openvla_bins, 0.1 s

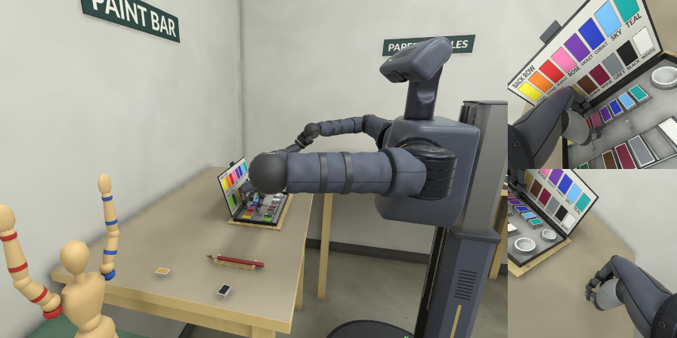R 149 11 1255, -4 96 28, -99 -7 8, 0, tips 14 37 123, 18 48 125, 6 44 68, -10 41 61, -21 40 55. L -9 140 984, -4 95 30, 96 11 -25, 15, tips 15 -24 125, 15 -65 125, 7 -45 64, -10 -42 58, -21 -41 52. Camera 433, -1 -96 -28

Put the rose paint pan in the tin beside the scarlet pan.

128 128 128 128 128 128 0 128 128 128 128 128 128 128 128 128 128 128 128 128 128 128 127 128 127 128 128 128 3 127 132 129 127 124 129 128 128 128 128 128 128 128 128 128
